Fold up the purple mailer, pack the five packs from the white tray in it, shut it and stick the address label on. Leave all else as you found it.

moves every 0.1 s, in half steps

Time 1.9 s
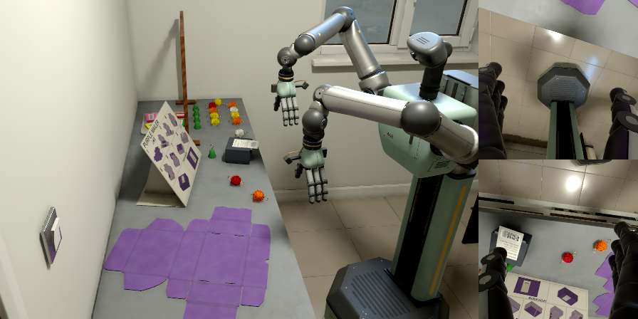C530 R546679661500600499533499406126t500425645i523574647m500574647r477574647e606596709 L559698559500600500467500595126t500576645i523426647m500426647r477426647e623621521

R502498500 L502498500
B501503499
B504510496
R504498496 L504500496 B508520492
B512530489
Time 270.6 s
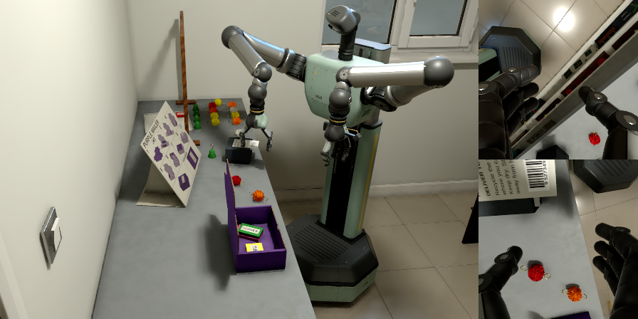C530 R520718668500600500600500490090t500445645i523552647m500553647r477552647e494621733 L588700607501600499427500432049t500534645i523467646m500468646r477468646e660612593

B469468462
B476475471
R502500494 B484483479
B492491489
hold
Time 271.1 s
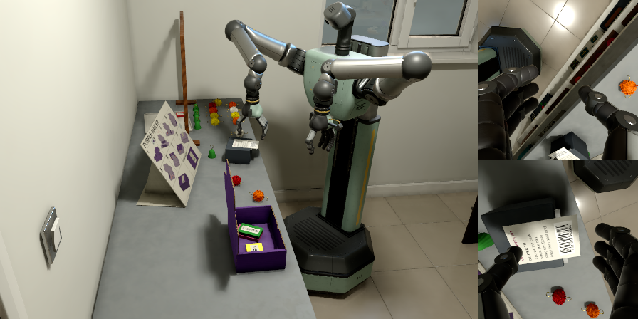C530 R516718696500600500598500480090t500445645i523552647m500553647r477552647e497621762 L578700628501600499421500439049t500534645i523467646m500468646r477468646e647612606

hold
hold
hold
hold
hold
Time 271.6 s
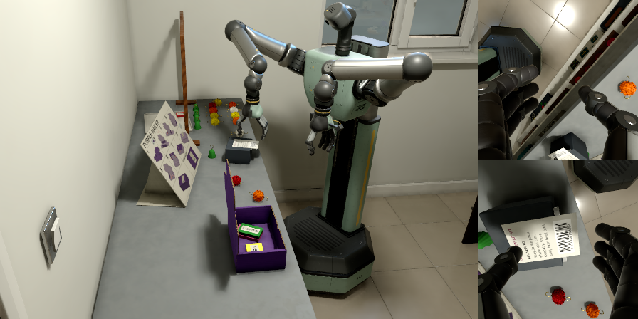C530 R516718695500600500598500480090t500445645i523552647m500553647r477552647e496621762 L578700627500600499421500439049t500534645i523467646m500468646r477468646e648612606

hold
hold
hold
R494498510500502500500t500503500
R459498545500518502500t500507500i500497500m500496500r500496500
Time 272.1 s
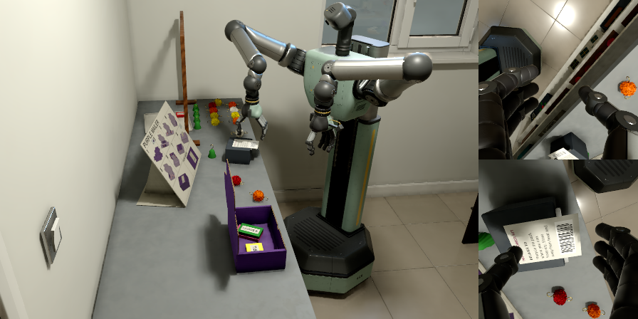C530 R514718696500600500598500478088t500446645i523552647m500552647r477552647e496621763 L578700627500600499421500439049t500534645i523467646m500468646r477468646e648612606

R418498584500534504500t500510500i500493500m500493500r500493500
R399500603500540504500t500511500i500490500m500490500r500490500e493518610
R397500605500542504500i500488500m500489500r500489500e501518606
R397498601502542504500t500506500i500488500m500488500r500488500e505520598
R399498595502538506500t500504500i500490500m500490500r500490500e508524584
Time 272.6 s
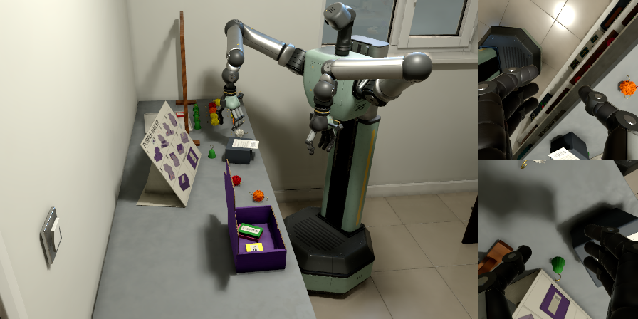C530 R487718723497600500583503444063t500458645i523538647m500538647r477538647e495626791 L578700627500600499421500439049t500534645i523467646m500468646r477468646e648612606

R399498593502536508500t500505500i500495500m500495500r500495500e510526572
R400498589500532510500i500497500m500496500r500496500e512524562
R400496587500530512500t500505500i500498500r500498500e513522552
R402496583500528512500t500505500e511520544
R410496576500524514500i500497500m500498500r500498500e509518534
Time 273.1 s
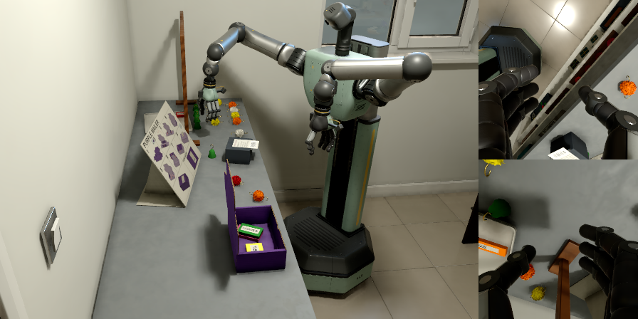C530 R460718746489599501563508423052t500463645i523533647m500533647r477534647e499633808 L578700627500600499421500439049t500534645i523467646m500468646r477468646e648612606

R416498568500520516500t500501500i500499500m500499500r500499500e509516530
R431498554498514514500t500501500e507514522
R443498546498512514500t500501500
R447500543498512514500
R447502541498510512500
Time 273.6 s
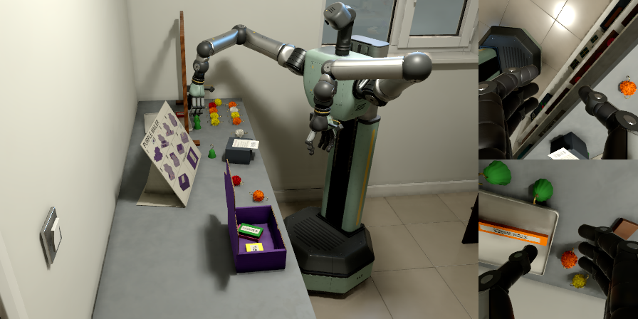C530 R443718759478598501552512415050t500465645i523532647m500533647r477533647e501638816 L578700627500600499421500439049t500534645i523467646m500468646r477468646e648612606

R447506541498508512500
R449510541498508512500
R451516547498510510500
R455522549498510506500
R461526549498510504500e498528506
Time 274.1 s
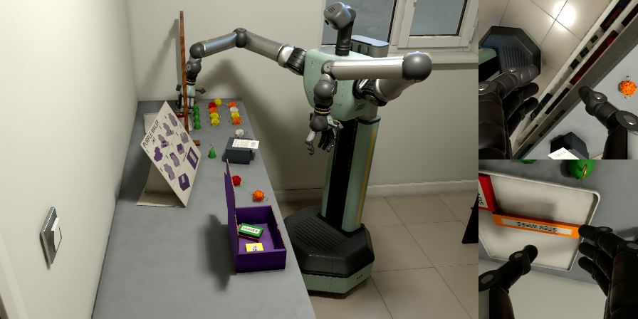C530 R427723772471596500542514410050t500465645i523532647m500533647r477533647e502643820 L578700627500600499421500439049t500534645i523467646m500468646r477468646e648612606

R465528551498510502500e498530506
R470528561498510496500
R476526571496512490500
R484522582496514484500
R490518590497516478500
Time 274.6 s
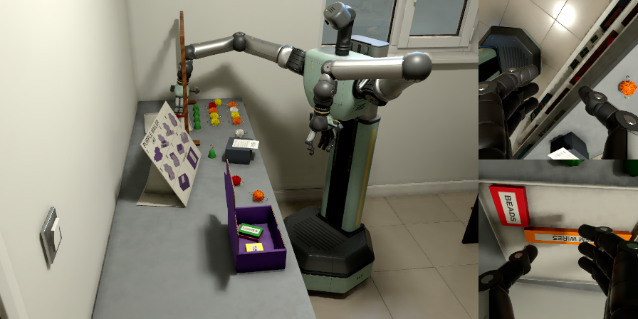C530 R419730791480598500533507406050t500465645i523532647m500533647r477533647e501648820 L578700628500600499421500439049t500534645i523467646m500468646r477468646e647612606

R500512584497516476500
R508506576499514474500
R512502572499514474500
R511498552498510482500
hold
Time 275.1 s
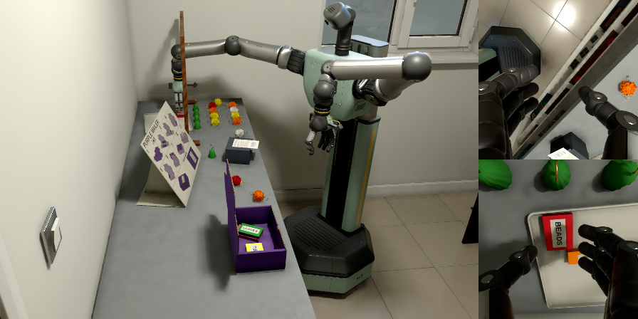C530 R420732808500600499523499403050t500465645i523532647m500533647r477533647e494649806 L578700627500600499421500439049t500534645i523467646m500468646r477468646e648612606

R504496504
hold
R504498500
R504510498t500501500r500499500
R506526498
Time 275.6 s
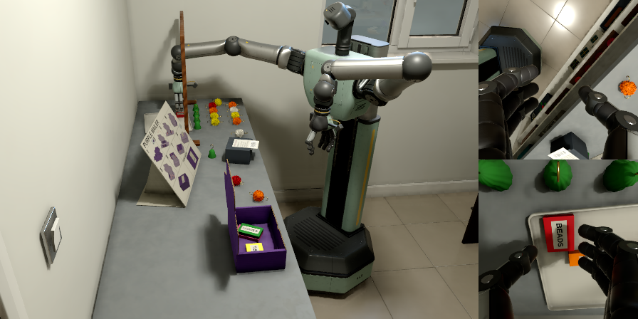C530 R421734808500600499523500403050t500465645i523532647m500533647r477533647e494650805 L578700627500600499421500439049t500534645i523467646m500468646r477468646e648612606

R506532500500502500500
R504528500
R504524500
R502520500
R504514500
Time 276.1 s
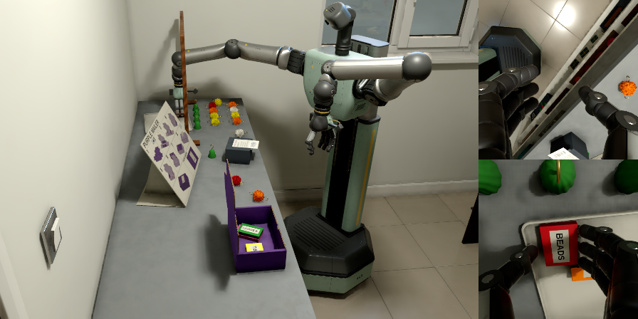C530 R421742809500600499522499402048t500467645i523532647m500533647r477532647e493653805 L578700627500600499421500439049t500534645i523467646m500468646r477468646e648612606

R504510498
R504508500
hold
hold
Rt500500499i500499500
Rt500504500i500496500m500496500r500496500
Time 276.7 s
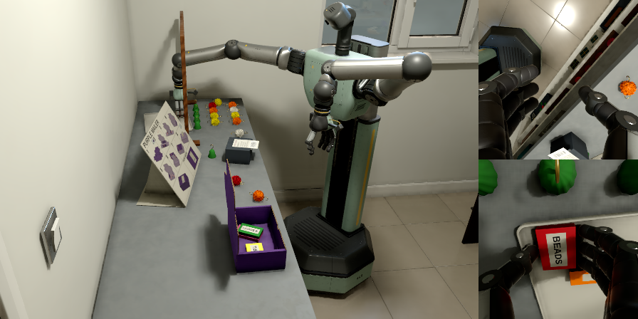C530 R421743808500600499522499402048t500467645i523532647m500533647r477532647e493654806 L578700627500600499421500439049t500534645i523467646m500468646r477468646e648612606

Rt500505500i500495500m500495500r500495500
R502500500i500495500m500495500r500495500
Rt500499500i500494500m500495500r500499500
Rt500503499i500498499m500498499r500498499
R504500500t500508498i500496499m500497499r500496499
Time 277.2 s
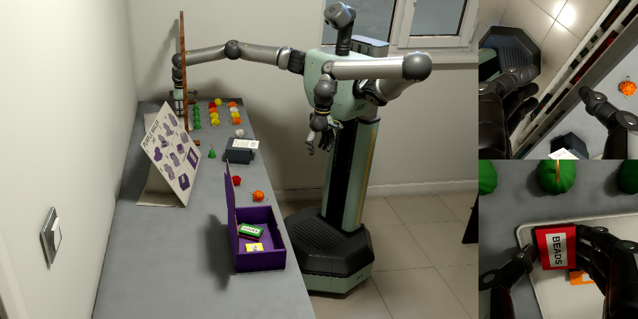C530 R421743808500600499522499402042t500468645i523528647m500529647r477529647e493654805 L578700627500600499421500439049t500534645i523467646m500468646r477468646e647612606

Rt500514497i500495499m500495499r500494499
Rt500515497i500494499m500494499r500494499
hold
Ri500493499m500493499r500493499
R504496498
R504492498
R502482498
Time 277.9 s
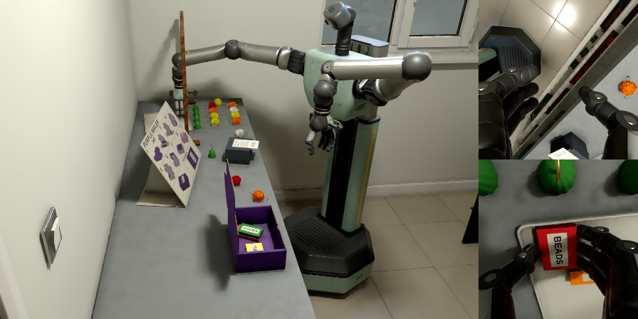C530 R421743808500600499522499402040t500471645i523529647m500529647r477529647e493654806 L578700627501600499421500439049t500534645i523467646m500468646r477468646e647612606

R502472500
R504464498
R504458498
R504462500
R504474500
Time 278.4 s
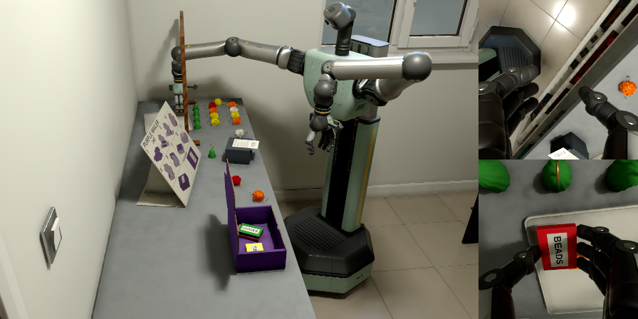C530 R421734809500600499522499402040t500471645i523529647m500529647r477529647e494650806 L578700627500600499421500439049t500534645i523467646m500468646r477468646e648612606

R504486498
R504494498
hold
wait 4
R506496500
hold
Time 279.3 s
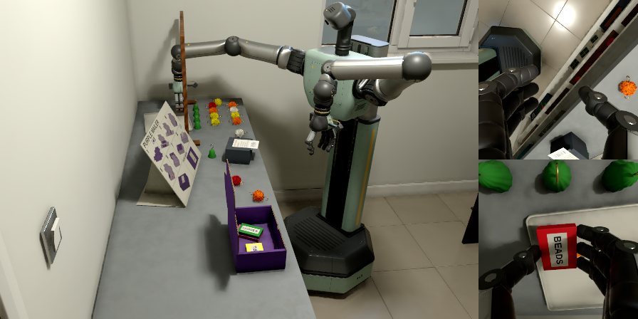C530 R421733809500600499522499402040t500471645i523529647m500529647r477529647e494650806 L578700627501600499421500439049t500534645i523467646m500468646r477468646e648612606

hold
R502496494500498502500
R495498470502494510500e511488522
R488496444501490520500
R490492424501486526500
